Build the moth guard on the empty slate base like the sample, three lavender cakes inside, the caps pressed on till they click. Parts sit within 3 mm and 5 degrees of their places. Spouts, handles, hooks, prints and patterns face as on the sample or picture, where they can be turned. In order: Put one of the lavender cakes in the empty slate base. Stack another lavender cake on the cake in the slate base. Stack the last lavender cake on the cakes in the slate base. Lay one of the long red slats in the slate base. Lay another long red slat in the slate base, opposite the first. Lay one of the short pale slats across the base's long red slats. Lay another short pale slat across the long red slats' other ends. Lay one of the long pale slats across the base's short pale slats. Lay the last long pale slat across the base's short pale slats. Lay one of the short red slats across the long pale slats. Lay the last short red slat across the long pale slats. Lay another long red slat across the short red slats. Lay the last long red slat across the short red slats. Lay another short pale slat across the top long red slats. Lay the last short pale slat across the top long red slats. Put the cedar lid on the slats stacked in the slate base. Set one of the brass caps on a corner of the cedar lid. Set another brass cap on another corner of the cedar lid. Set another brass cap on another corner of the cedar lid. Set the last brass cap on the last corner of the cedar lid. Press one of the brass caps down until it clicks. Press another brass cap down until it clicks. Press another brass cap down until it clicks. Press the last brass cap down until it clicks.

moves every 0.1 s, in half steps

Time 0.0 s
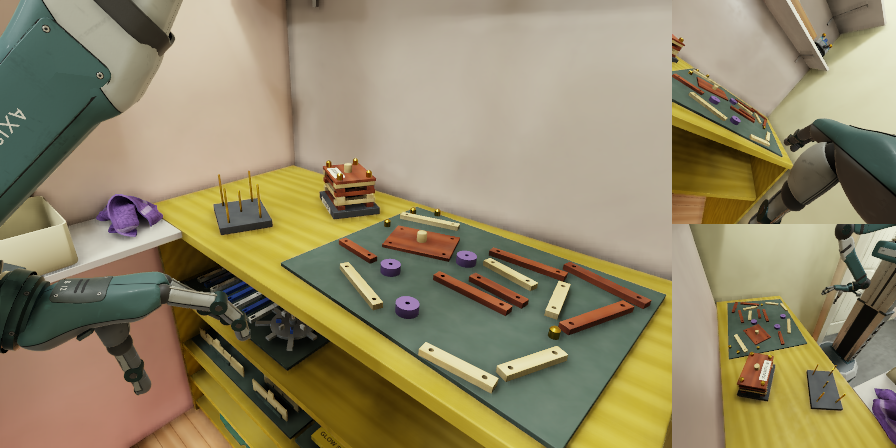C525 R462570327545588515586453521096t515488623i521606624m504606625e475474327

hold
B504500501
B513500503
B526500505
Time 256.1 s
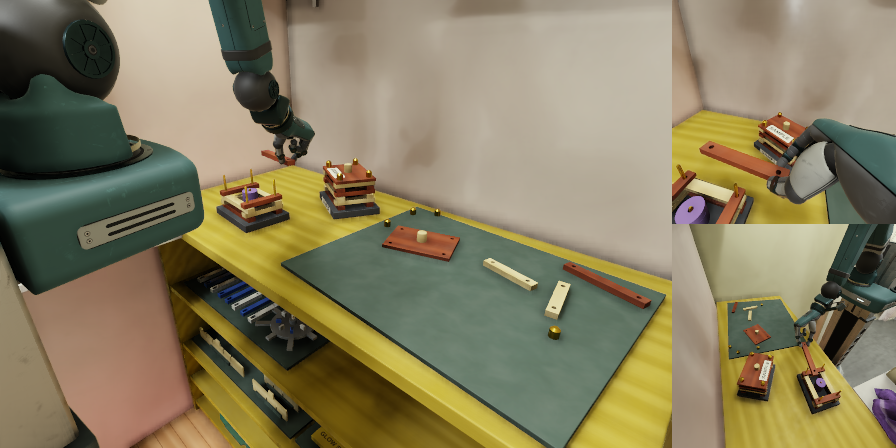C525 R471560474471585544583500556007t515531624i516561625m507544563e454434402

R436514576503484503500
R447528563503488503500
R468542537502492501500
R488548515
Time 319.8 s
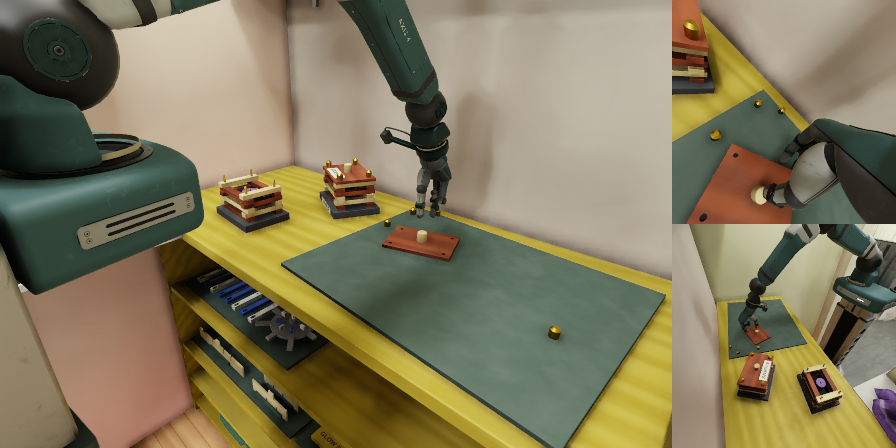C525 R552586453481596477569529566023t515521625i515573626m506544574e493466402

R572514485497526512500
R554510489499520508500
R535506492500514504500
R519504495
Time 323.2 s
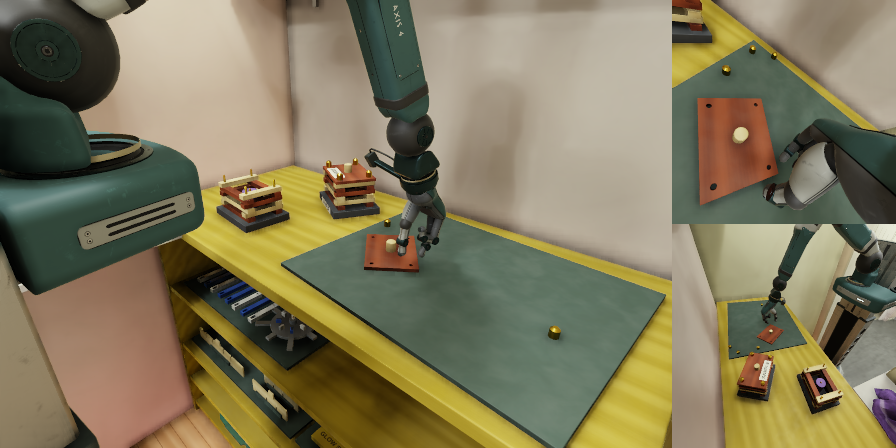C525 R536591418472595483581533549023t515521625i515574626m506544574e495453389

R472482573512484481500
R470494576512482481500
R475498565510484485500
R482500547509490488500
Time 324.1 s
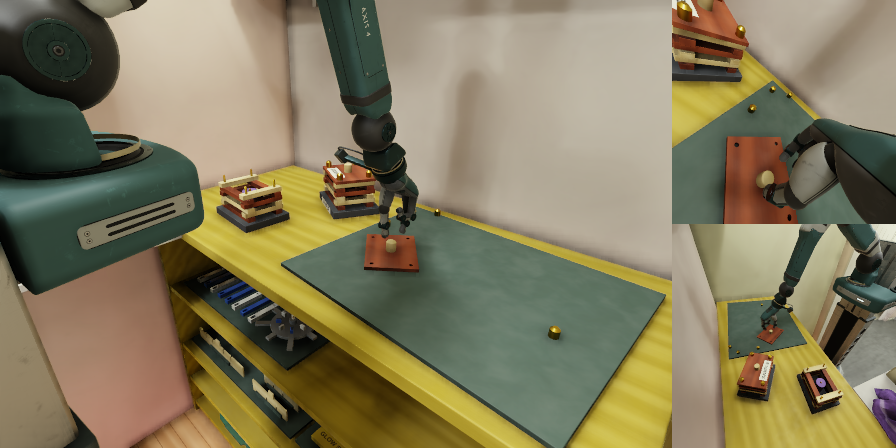C525 R530589436489599491577514563023t515521625i515574626m506544574e488452397

hold
hold
R495508496
R492516493
R494524493
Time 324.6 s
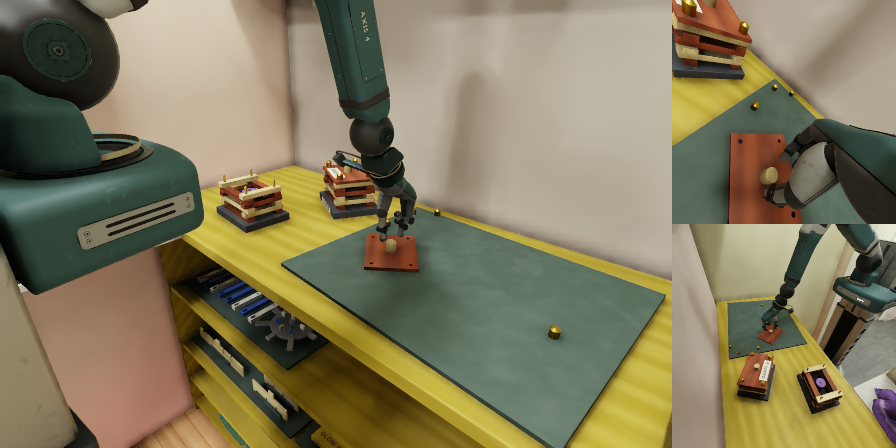C525 R529590436489599491576514563023t515521625i515574626m506544574e488453397

R497528497t500506500i500493500
R498524499
R498516499t500506500i500493500
R500508500t500505500i500493500
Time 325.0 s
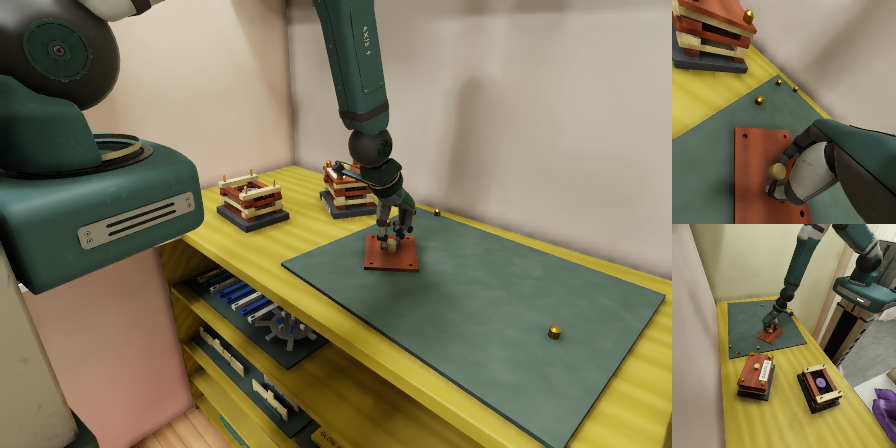C525 R528595435489599491576514563014t515527625i516567626m506544574e490457399

Rt500504500i500493500
Rt500504500i500493500
Rt500505500
Rt500503499i500495498
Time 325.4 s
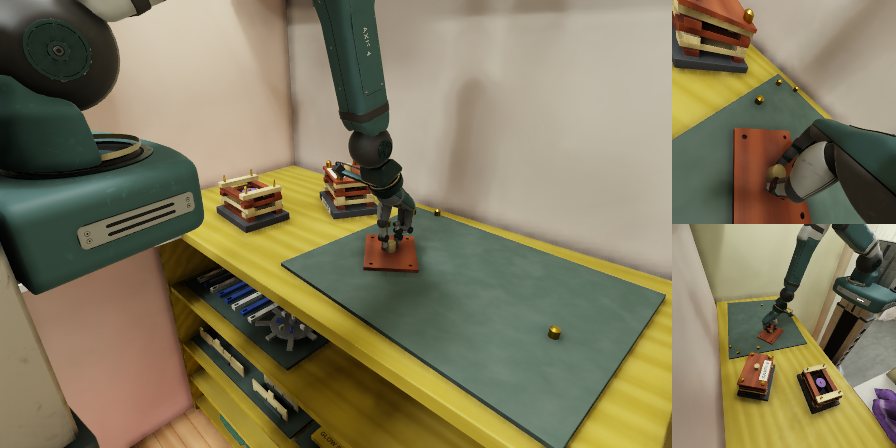C525 R528595435489599491576514563009t515529625i515562627m506544574e490457399

Rt500507498i501492497m500500497
Rt501509497i502490496
Rt501510497i502490497m500500497
Rm500500497
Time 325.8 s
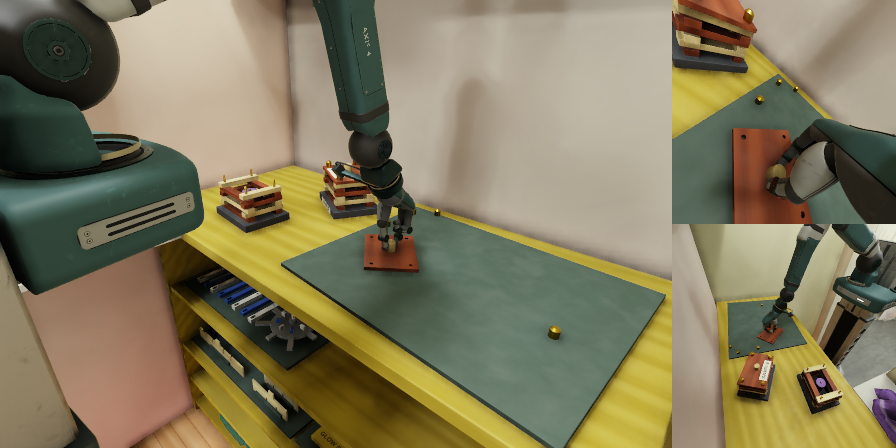C525 R528596435489599491576514563008t515529624i516560625m506544572e490457399

Rm500500497
Rt501509498m500500497
hold
R500498500m500500497
R500488500
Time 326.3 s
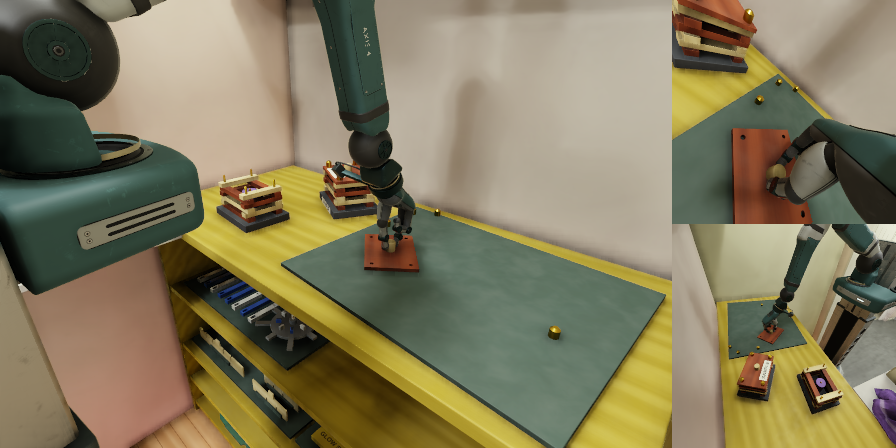C525 R528595435489599491577514563008t515529624i516560626m506544568e490457399

R500474500
R498460499m500500497
R500452500
R500462500
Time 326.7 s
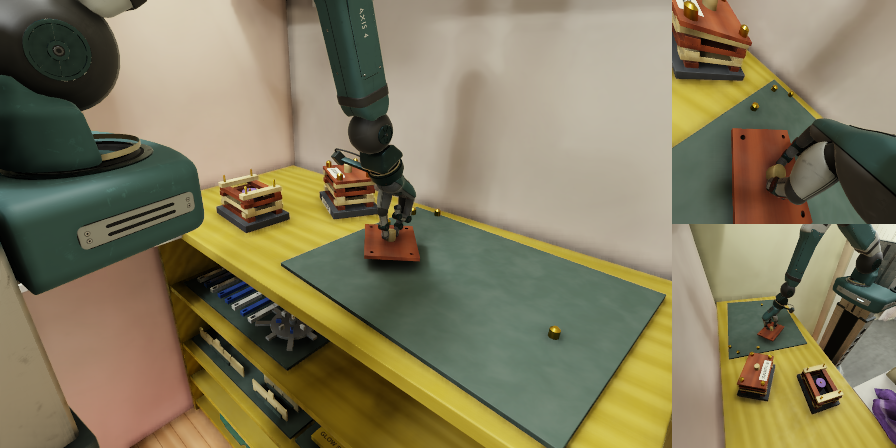C525 R528588435489599491577514563008t515529624i516560626m506544565e487451396

R500476500m500501498
R500490500
hold
hold
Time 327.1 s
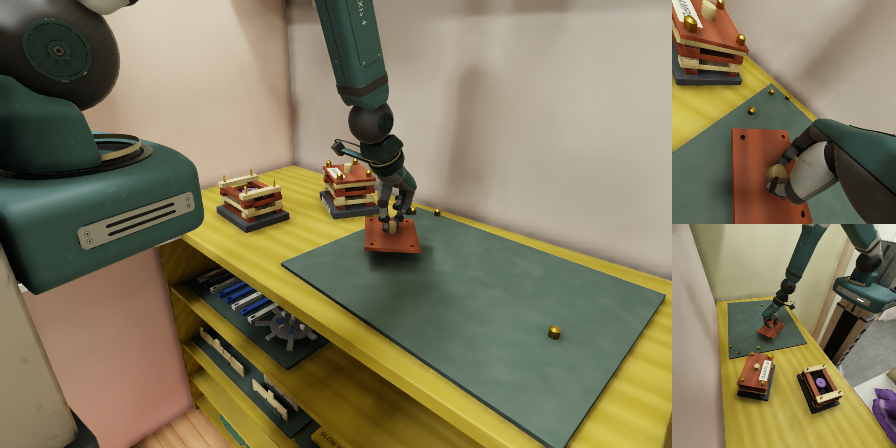C525 R528585435489599491576514563009t515529624i516560626m506545563e486449395

R491492505500498500500
R480484514500494500500
R462470526500490500500
R444458538500486500500
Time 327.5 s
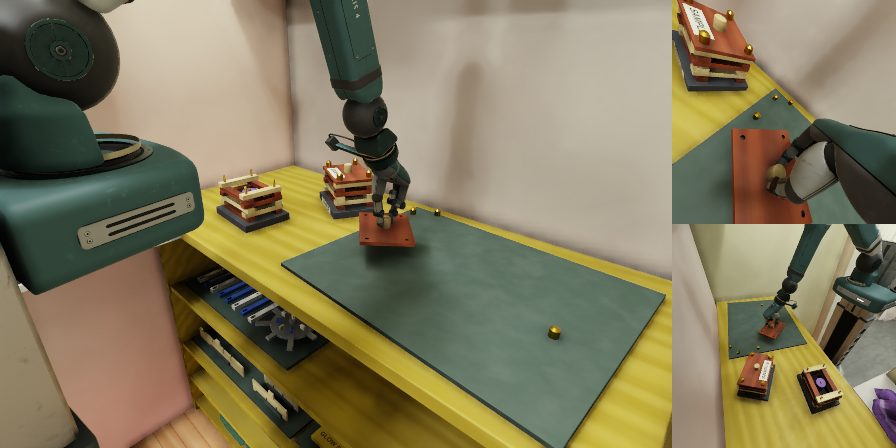C525 R524581438490599491574514566009t515529624i516560626m506545563e482446396

R432448547500482500500
R426444553500480500500
R422442556502480501500
R420446557502478501500
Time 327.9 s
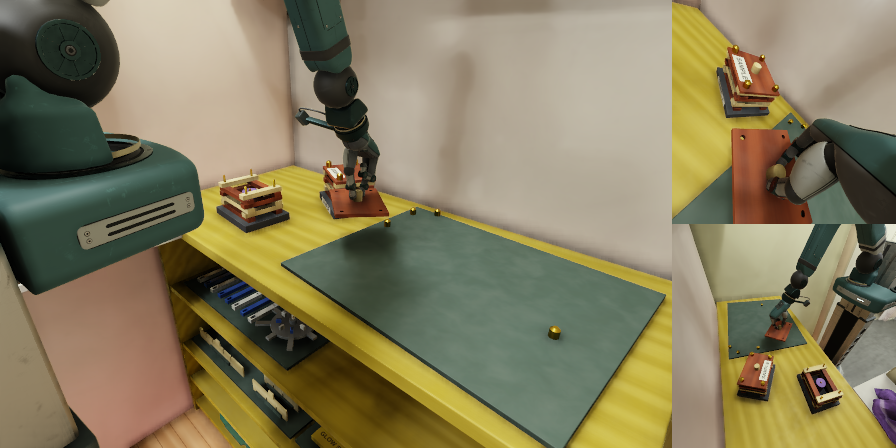C525 R511571447491599490565513575009t515529624i516560626m506545563e470437396

R415456559500476500500
R411466562500476500500
R408480565502476501500
R405492566502476501500t502510498
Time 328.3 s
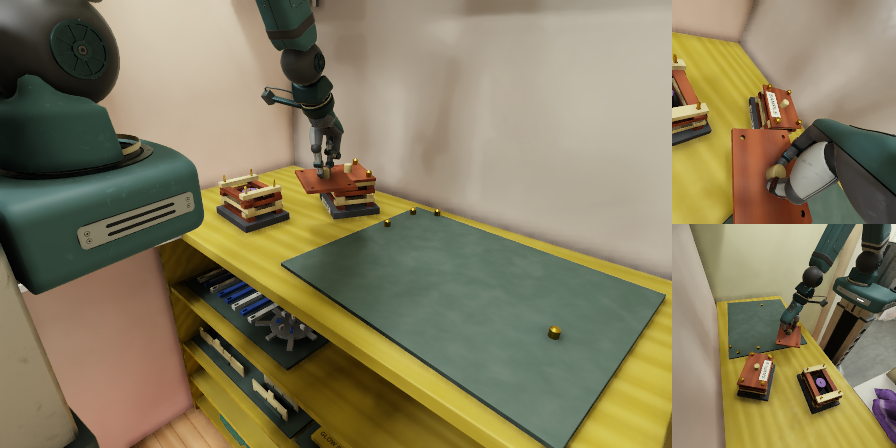C525 R491562460494599489550513586009t515529624i516560626m506545563e459432397

R405498566502476501500
R405500566500476500500
R404500565500476500500
R404500564502476501500
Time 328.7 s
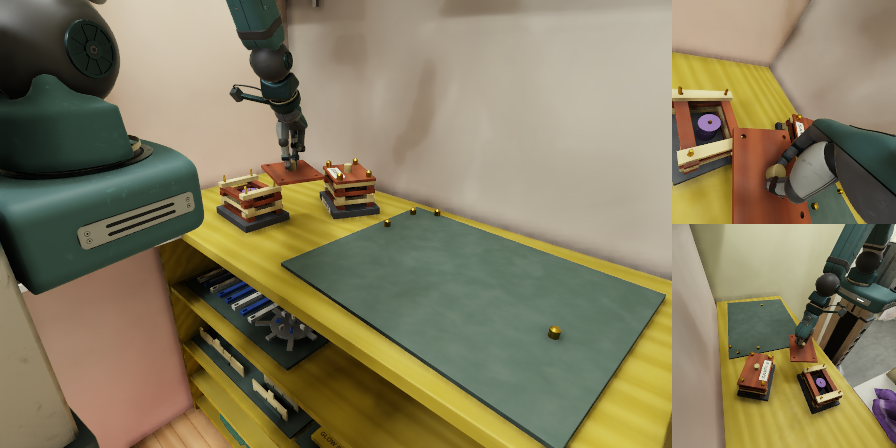C525 R472562473496599488533513594008t516530625i516561626m506545563e451434403

R404500564502478501500
R407500562502478501500
R413500558502480501500
R422504551502484501500
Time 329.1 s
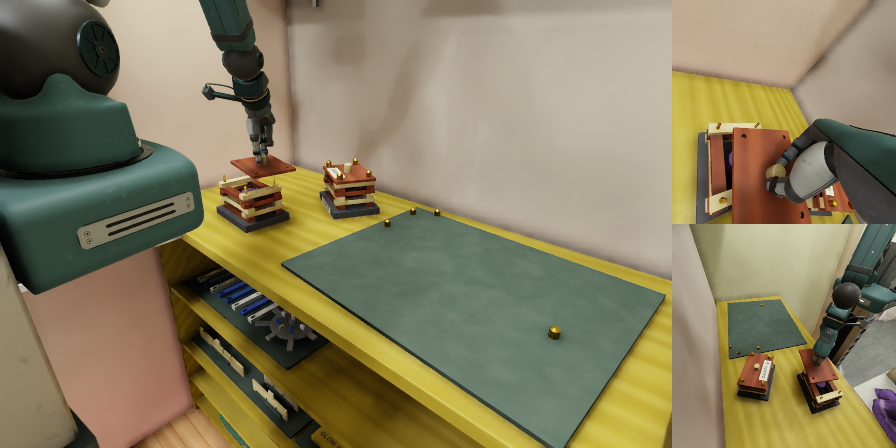C525 R455562484498599489519512597008t516530625i516561626m506545563e443437409

R442516538500488500500
R465530523500492500500
R483530511
R493520502
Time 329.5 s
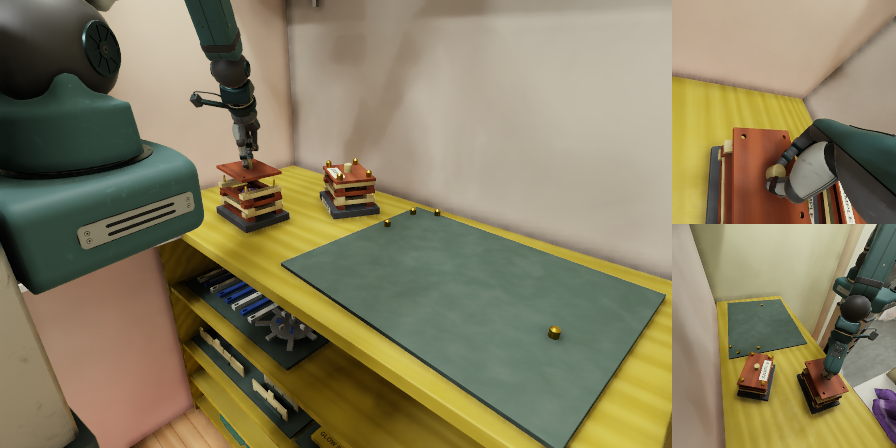C525 R445567491499599488511512599008t516530625i516561626m506545563e440442414

R498510499
hold
hold
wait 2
R500500500
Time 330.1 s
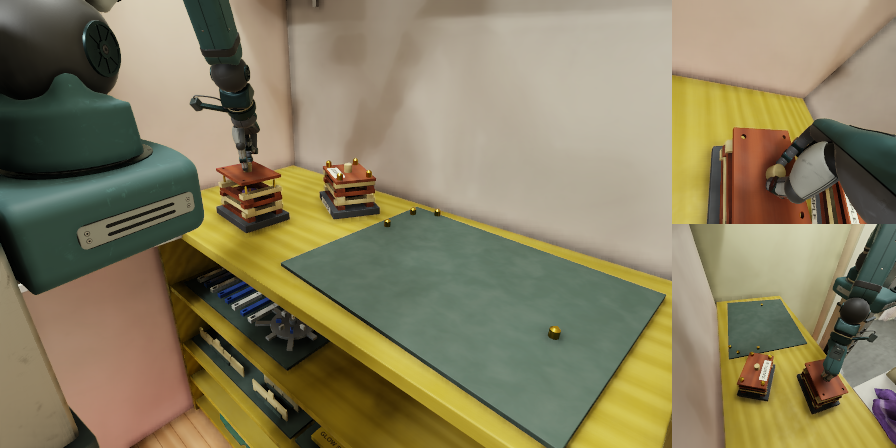C525 R444568491498599488511512599008t516530625i516561626m506545563e440442415

R500502500500498500500
hold
R500502500501496498500
R500502500
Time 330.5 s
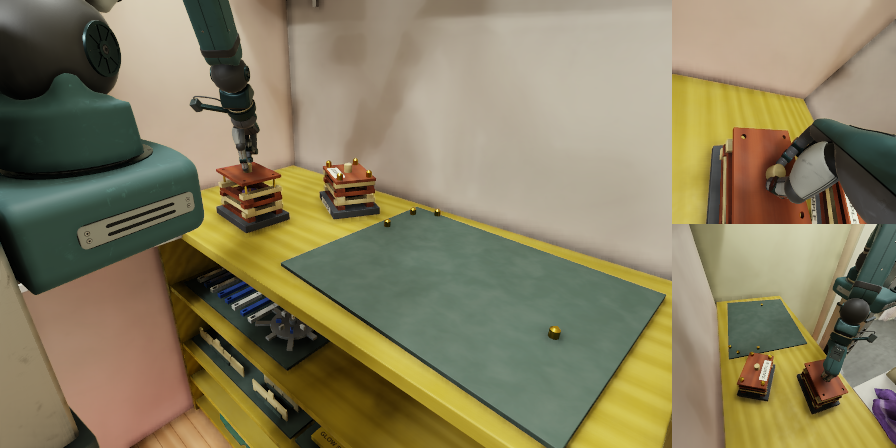C525 R444569491499599488510512599008t516530625i516561626m506545563e440443415

R498502499
hold
hold
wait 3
R502502501498498499500
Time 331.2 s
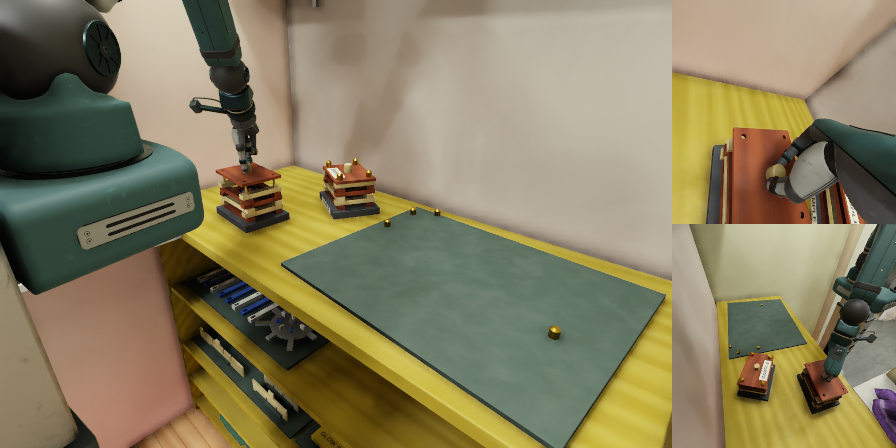C525 R444569491500599489509511599008t516530625i516561626m506545563e440443415

R502506501
R502510501
R500510500
R500508500
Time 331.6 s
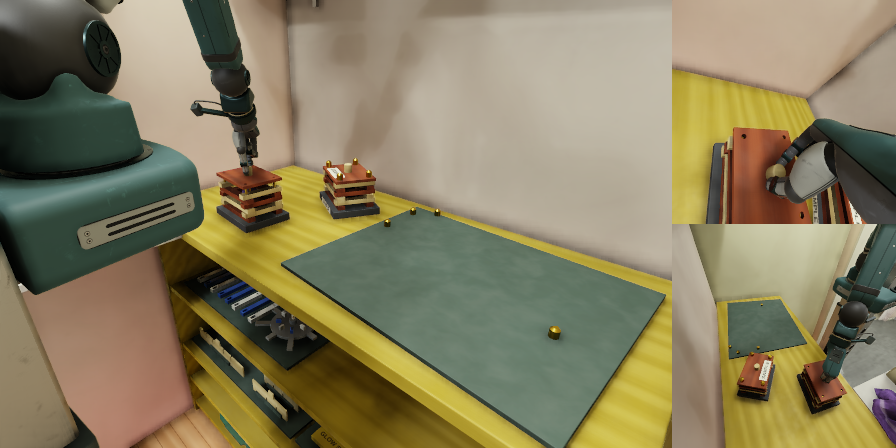C525 R444571491500599488509512599008t516530625i516561626m506545563e440444416

R500506500
hold
hold
hold
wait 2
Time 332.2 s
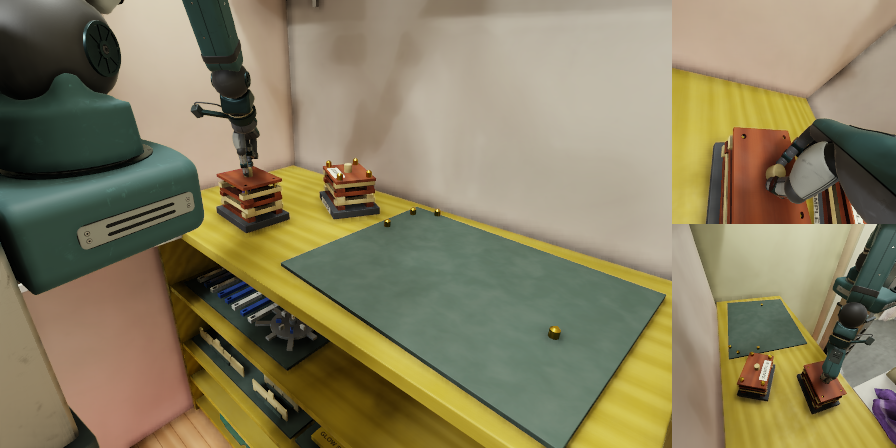C525 R444572491500599488509512599008t516530625i516561626m506545563e440445417

R501504498
R501508498
R500512500
R498514499
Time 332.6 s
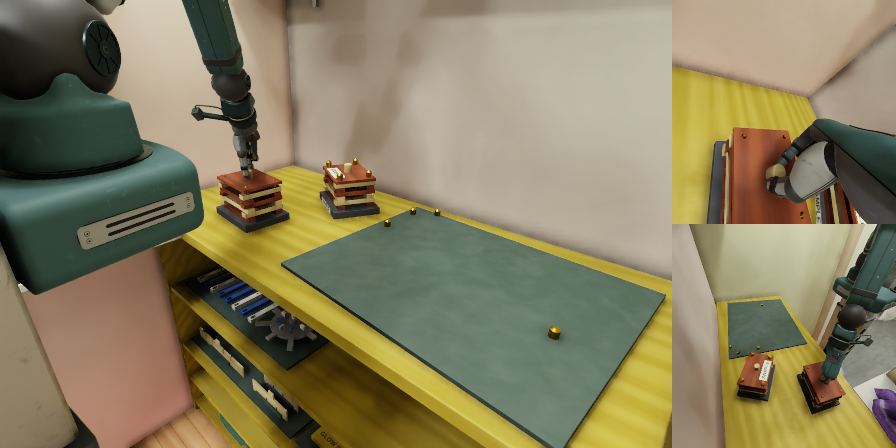C525 R444574491500599488509512599008t516530625i516561626m506545563e440446418

R498512499500498500500
R500506500i501491497
hold
R501500498500500500500
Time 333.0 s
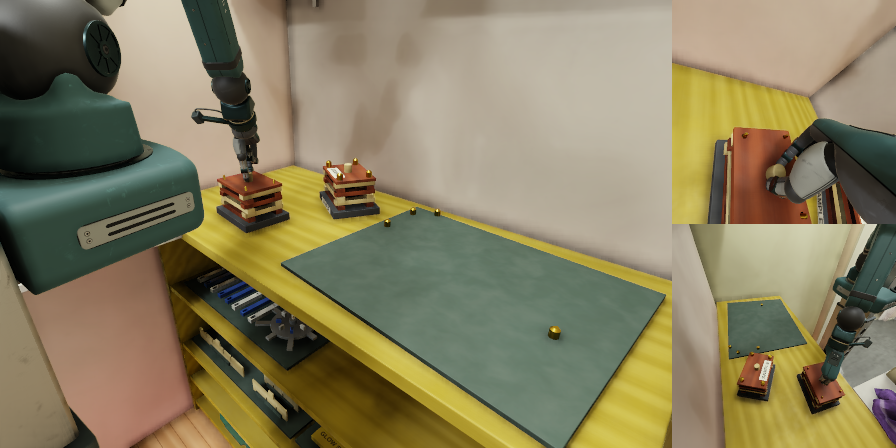C525 R444575491501599488508512599008t516530625i516561626m506545563e440447418

hold
R500500500
Rt501507498i501493498
Rt500502499i500498499
Rt500499500i500501500
Rt500497500i500503500
